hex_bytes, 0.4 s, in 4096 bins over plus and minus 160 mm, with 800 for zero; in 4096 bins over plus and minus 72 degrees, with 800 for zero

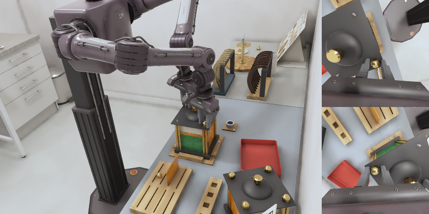R 102 695 966, 0 100 0, -63 0 78, 30. L 43 694 1126, 0 100 0, -63 0 78, 30. Base. Camera 882, -6 53 85, 99 11 0

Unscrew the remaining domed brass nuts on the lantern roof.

7FB7FC7F7803801C57E9C8038008047FF803C52E9C800800800
